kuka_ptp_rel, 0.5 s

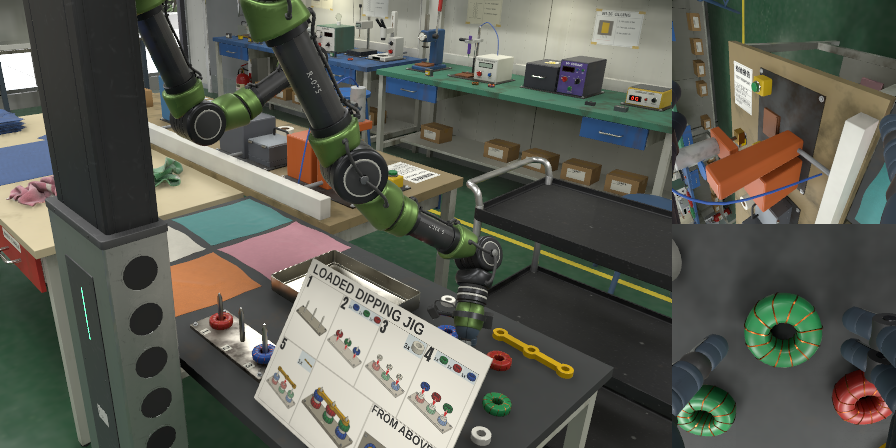R joints 25 19 41 -32 -85 -45, 412 -440 29, 0 0 -100, 86 51 0, 76, tips 0 -47 145, 12 46 147, -12 46 147. L joints -3 14 101 0 -107 3, 656 200 357, 74 0 -67, -67 -1 -74, 126, tips 0 75 145, 12 -74 147, -12 -74 147. Torso joints 841. Base. Camera -507 -1023 814, 63 67 -41, 73 -68 2

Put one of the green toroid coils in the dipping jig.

R: PTP_REL {A1 -0.09, A2 1.30, A3 -3.34, A4 -0.08, A5 1.68, A6 1.17}
R: GRIP(76.3)
